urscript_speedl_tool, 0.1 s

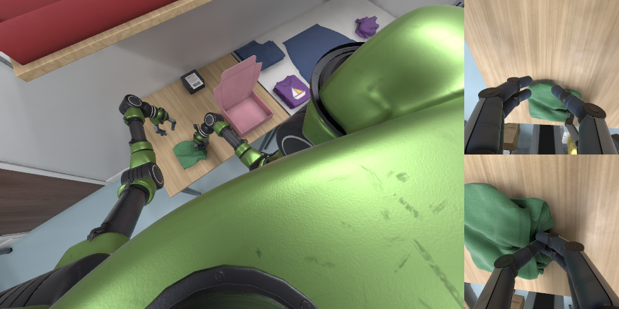R -185 873 340, -18 98 -6, 81 19 56, 0, tips 0 -2 144, 12 0 146, -12 5 147. L -359 787 402, 4 99 -15, 87 4 50, 30, tips 0 24 145, 12 -23 147, -12 -23 147. Base. Camera 1700, 0 95 31, 100 0 0

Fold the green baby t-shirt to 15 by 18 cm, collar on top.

speedl(in_tool([-0.003, 0.086, -0.010, -0.16, 0.01, -0.02]), a=5) # right
rq_move(255) # right
set_thumb([0.000, 0.000, 0.000]) # right
set_index([0.000, 0.000, 0.000]) # right
set_middle([0.000, 0.000, 0.000]) # right
speedl(in_tool([0.000, 0.000, 0.000, 0.00, 0.00, 0.00]), a=5) # left
rq_move(194) # left
set_thumb([0.000, 0.000, 0.000]) # left
set_index([0.000, 0.000, 0.000]) # left
set_middle([0.000, 0.000, 0.000]) # left
set_base([0.000, 0.000, 0.00])
